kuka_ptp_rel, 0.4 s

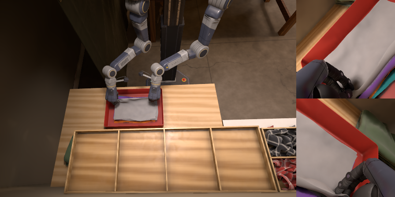R joints 33 5 9 86 20 -64 -41, 411 -409 60, -7 0 -100, 99 -10 -7, 0, tips 15 37 123, 26 48 125, 7 51 125, -10 42 58, -22 40 52. L joints -40 25 -24 64 -16 -66 54, 401 -158 60, -7 2 -100, -97 24 7, 0, tips 19 -51 120, 25 -60 127, 5 -41 118, -10 -42 58, -22 -41 52. Torso joints 712. Base. Camera 884 -131 1134, -41 -5 -91, 1 100 -6

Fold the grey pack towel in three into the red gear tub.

R: GRIP(27.3)
R: SET_thumb({thumb_x -1.0, thumb_y -18.6, thumb_z 4.6})
R: SET_index({index_x 0.3, index_y 16.1, index_z 1.7})
R: SET_middle({middle_x 0.2, middle_y 14.6, middle_z 2.4})
R: SET_ring({ring_x 0.1, ring_y -1.1, ring_z 4.9})
R: SET_little({little_x -0.3, little_y -0.9, little_z 4.1})
L: GRIP(30.1)
L: SET_thumb({thumb_x -1.5, thumb_y 20.8, thumb_z 4.1})
L: SET_index({index_x 1.1, index_y -13.3, index_z 2.0})
L: SET_middle({middle_x 0.9, middle_y -13.7, middle_z 3.0})
L: SET_ring({ring_x 0.2, ring_y 1.2, ring_z 5.8})
L: SET_little({little_x -0.1, little_y 1.2, little_z 4.2})
